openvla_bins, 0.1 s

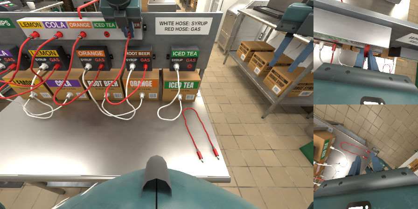R 332 -107 336, 1 70 71, 71 50 -50, 30. L -100 -260 466, 1 19 98, 100 1 -1, 12. Base. Head 0 46. Camera 514, 0 -70 -72

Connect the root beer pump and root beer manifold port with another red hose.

128 128 128 128 128 128 70 128 128 128 127 128 128 1 128 128 128 128 128
